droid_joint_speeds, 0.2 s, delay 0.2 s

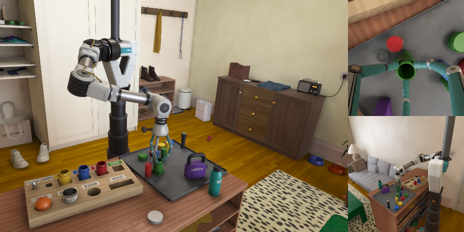R joints 73 46 -96 106 72 -77 -51, 544 -199 79, 0 0 -100, -40 91 0, 35, tips 0 -23 198, 21 12 199, -22 13 199. Torso joints 446. Base. Camera 1262 -1061 738, -56 75 -35, 78 62 8

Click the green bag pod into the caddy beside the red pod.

[0.17, 0.08, 0.11, 0.16, 0.17, -0.20, 0.02, 0.88, 0.000, 0.000, 0.000, 0.000, 0.000, 0.000, 0.000, 0.000, 0.000, 0.000, 0.000, 0.000, 0.00]
